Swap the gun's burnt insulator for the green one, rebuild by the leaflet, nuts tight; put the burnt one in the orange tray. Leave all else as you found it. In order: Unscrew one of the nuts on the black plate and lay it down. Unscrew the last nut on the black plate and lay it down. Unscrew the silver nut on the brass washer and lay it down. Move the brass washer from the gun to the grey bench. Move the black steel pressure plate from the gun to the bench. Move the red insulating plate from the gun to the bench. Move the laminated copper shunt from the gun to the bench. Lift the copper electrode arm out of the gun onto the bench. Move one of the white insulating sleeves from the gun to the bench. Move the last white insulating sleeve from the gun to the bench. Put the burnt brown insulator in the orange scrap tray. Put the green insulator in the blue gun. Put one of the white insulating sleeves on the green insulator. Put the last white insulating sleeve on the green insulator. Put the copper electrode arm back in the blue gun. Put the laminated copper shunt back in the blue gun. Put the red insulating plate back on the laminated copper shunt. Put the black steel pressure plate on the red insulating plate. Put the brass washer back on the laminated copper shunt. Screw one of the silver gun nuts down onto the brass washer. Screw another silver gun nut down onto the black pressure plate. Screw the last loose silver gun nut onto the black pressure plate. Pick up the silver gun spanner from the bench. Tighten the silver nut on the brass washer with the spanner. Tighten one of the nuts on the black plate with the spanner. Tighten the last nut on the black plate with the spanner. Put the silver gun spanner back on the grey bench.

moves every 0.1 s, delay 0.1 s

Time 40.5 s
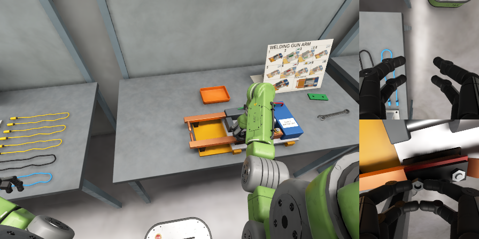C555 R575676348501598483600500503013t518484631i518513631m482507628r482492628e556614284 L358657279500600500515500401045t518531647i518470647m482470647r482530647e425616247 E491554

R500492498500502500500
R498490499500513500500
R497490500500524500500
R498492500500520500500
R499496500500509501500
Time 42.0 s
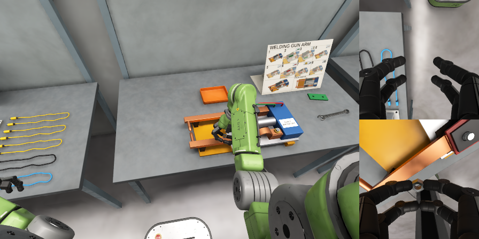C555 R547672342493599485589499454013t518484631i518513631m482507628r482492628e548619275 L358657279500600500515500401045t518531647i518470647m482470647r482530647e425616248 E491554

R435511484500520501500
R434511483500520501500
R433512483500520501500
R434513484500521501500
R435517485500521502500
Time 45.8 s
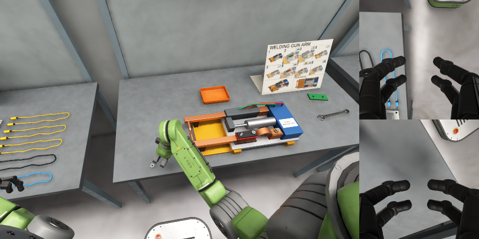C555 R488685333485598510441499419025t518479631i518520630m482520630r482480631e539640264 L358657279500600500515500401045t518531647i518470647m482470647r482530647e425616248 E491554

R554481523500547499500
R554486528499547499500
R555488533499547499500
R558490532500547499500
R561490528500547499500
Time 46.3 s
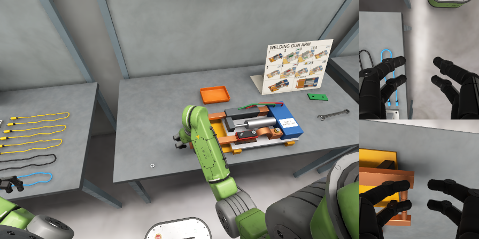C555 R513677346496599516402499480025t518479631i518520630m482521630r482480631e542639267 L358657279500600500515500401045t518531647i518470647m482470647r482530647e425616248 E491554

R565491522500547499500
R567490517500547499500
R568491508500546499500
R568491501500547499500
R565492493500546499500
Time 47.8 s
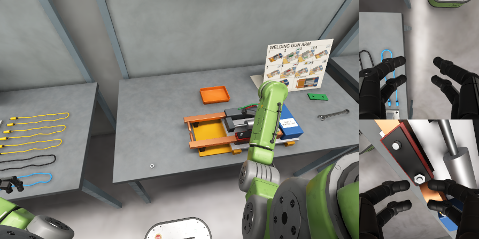C555 R593675354516598493536501593025t518480631i518520630m482521630r482480631e559634287 L358657279500600500515500401045t518531647i518470647m482470647r482530647e425616247 E491554

R499505499r500505500
Ri500495500m500495500r500505500
Rt500497500i500495500m500495500r500505500
Ri500501500r500505500
Ri500501500m500495501r500504500
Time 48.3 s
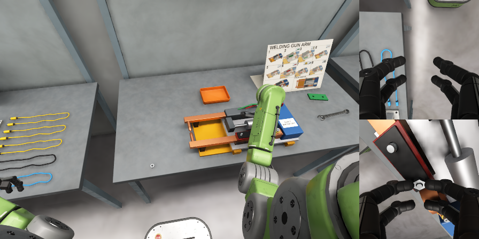C555 R593677354516598493536500593015t518484631i518515631m482514630r482487631e559634287 L358657279500600500515500401045t518531647i518470647m482470647r482530647e425616247 E491554

Rt500503499i500496498m500498499r500502498
Rt500507497i500490495m500493495r500507495
Rt500510495i500485492m500490492r500511492
Ri500485492m500490494
R500499499501498500500t500509496i500484492m500492496r500508496
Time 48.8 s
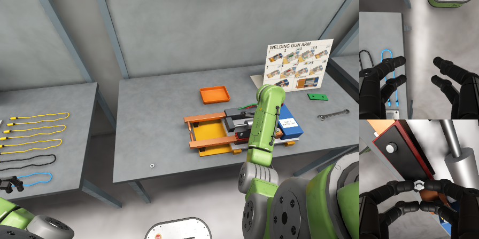C555 R593677354516598493536500593012t518486629i518514630m482507627r482494626e559634287 L358657279500600500515500401045t518531647i518470647m482470647r482530647e425616247 E491554

R501499500501490500500
R501499501500481500500
R501499502500476500500
R500499502500473500500
R500499504500462500500
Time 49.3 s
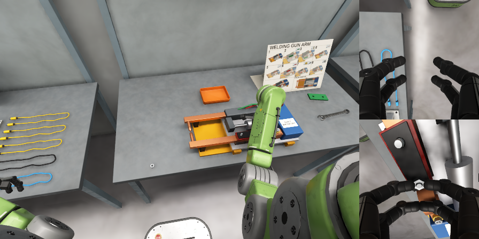C555 R594677355517598497515500599012t518487630i518514631m482507627r482494627e559635286 L358657279500600500515500401045t518531647i518470647m482470647r482530647e425616247 E491554

R499499505500450500500
R497499506500443500500
R496500505500442500500
R494500504500442500500t500507496i500485492m500493497r500507497
R493500503500442500500
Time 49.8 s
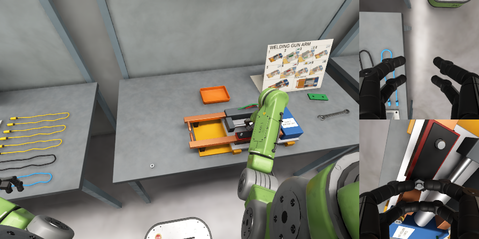C555 R592677358513599511436500577011t518487630i518514631m482507627r482494627e559636282 L358657279500600500515500401045t518531647i518470647m482470647r482530647e425616247 E491554

R493500501500442500500
R493500499500442501500i500486492m500494496r500506496
R492500497500442501500
R493500496501442500500t500507496i500487493m500494497r500505497
R493500494501442500500m500495497
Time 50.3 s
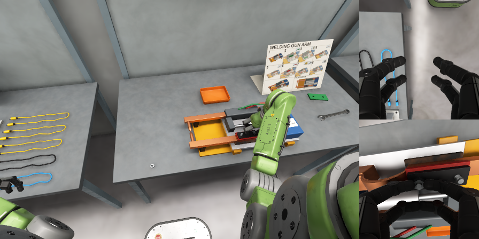C555 R588677360498599517401500485011t518487630i518514631m482507628r482494628e560634281 L358657279500600500515500401045t518531647i518470647m482470647r482530647e425616247 E491554

R494500493500442500500
R495500492499442501500
R497500491500442501500
R499500491500442500500
R500500490500442500500
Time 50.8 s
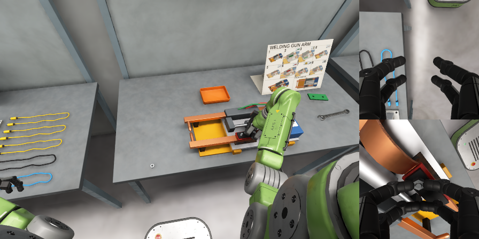C555 R584677357483598505471500404012t518486631i518513631m482507628r482494628e563627285 L358657279500600500515500401045t518531647i518470647m482470647r482530647e425616247 E491554

R502500490500442500500
R503500491500442500500
R505500492500442500500
R506499492500442500500
R507499494500442500500
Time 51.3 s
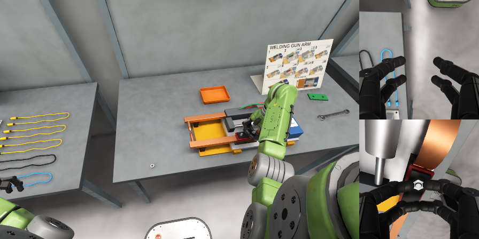C555 R586677352487599488568500426012t518486631i518513631m482507628r482494628e563619289 L358657279500600500515500401045t518531647i518470647m482470647r482530647e425616248 E491554

R507500495500446500500t500506497i500490495
R505500497500466500500t500502499i500497498m500498499r500502499
R502499498t500499500i500501500m500501500r500499500
R501499499500500500500t500498500i500501500
R500499499500503500500t500498500i500502500m500502500r500498500
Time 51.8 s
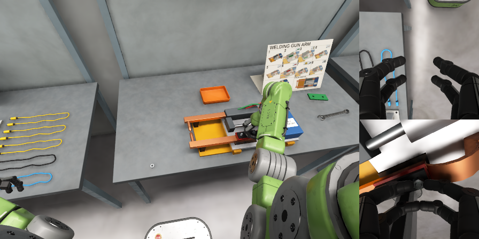C555 R588676351496599483598500478014t518485631i518515631m482508628r482494628e562616289 L358657279500600500515500401045t518531647i518470647m482470647r482530647e425616247 E491554

R500499499500503500500t500498500i500502500m500503500r500497500
R499499499500507500500t500495500i500505499m500508500r500492500
R497500501500526500500t500495500i500505500m500510502r500489502
R495500503500546500500t500497500i500504500m500509502r500490502
R494500504500558500500
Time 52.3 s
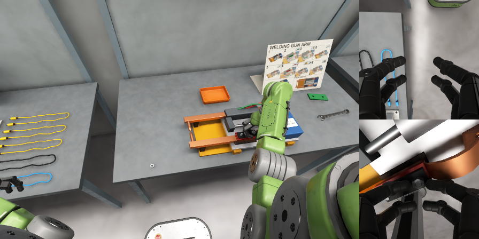C555 R587677351492598484589500454025t518479631i518519631m482516629r482485629e563618289 L358657279500600500515500401045t518531647i518470647m482470647r482530647e425616248 E491554

R495499505500561500500t501501500m500503501
R496499506500561500500r500498501
R498499507501561500500
R499499507501561500500
R501499507500561500500
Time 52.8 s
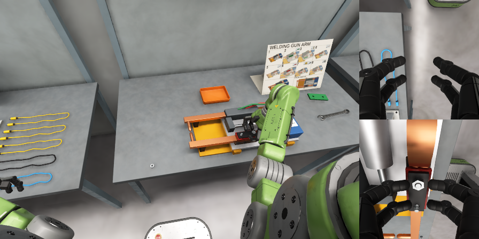C555 R584676355483599500502500400025t519479631i518521631m482520630r482480631e563627285 L358657279500600500515500401045t518531647i518470647m482470647r482530647e425616247 E491554

R503500507500561501500
R505500506500561500500
R506500505500561500500
R507499504500561500500
R508499502500561500500
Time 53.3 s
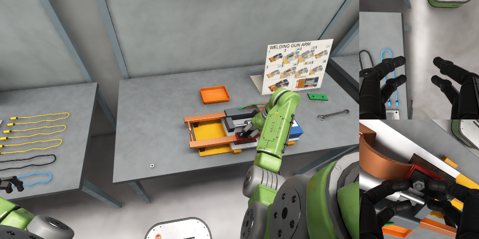C555 R587676359492599515413500451025t519480631i518521631m482520630r482480631e561634282 L358657279500600500515500401045t518531647i518470647m482470647r482530647e425616248 E491554

R508500500500561500500
R508500498500561500500
R508500496500561500500
R507500495500561500500
R507499494500561500500
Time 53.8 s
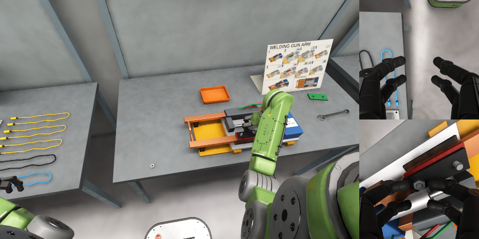C555 R591676359509599514415500553025t519480631i518521631m482520630r482479631e559637281 L358657279500600500515500401045t518531647i518470647m482470647r482530647e425616248 E491554

R505499493500561500500
R504499492500562499500
R502500491500562499500
R500500490500561500500t500503500i500497500m500497500r500503500
R498499491500561500500t500505500i500495500m500495500r500505500
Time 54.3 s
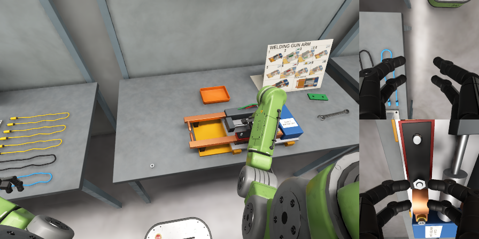C555 R593676355518598499508500600025t519480631i518521631m482520630r482480631e559636286 L358657279500600500515500401045t518531647i518470647m482470647r482530647e425616248 E491554

R498499492500557500500t500505500i500495500r500505500
R498500495500536500500i500495500m500495500r500505500
R499500497500515500500t500503500i500495500m500495500r500505500
R500499499t500498500i500499500m500498500r500502500
Rt500501498i500495497m500496497r500504497
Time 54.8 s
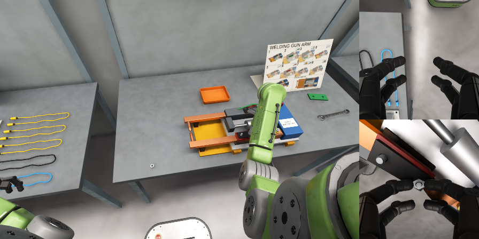C555 R592676352513598488567500574014t519485631i518515631m482513631r482487631e560634289 L358657279500600500515500401045t518531647i518470647m482470647r482530647e425616247 E491554

R500499499500495500500t500505496i500489494m500492495r500508495
R502499502500475501500t500507496i500488493m500491494r500510494
R503499505500453501500t500504498i500490494m500495497r500506497
R502499506500441500500t500506498i500488494m500496499r500504499
R500499507501438500500i500489495m500497500
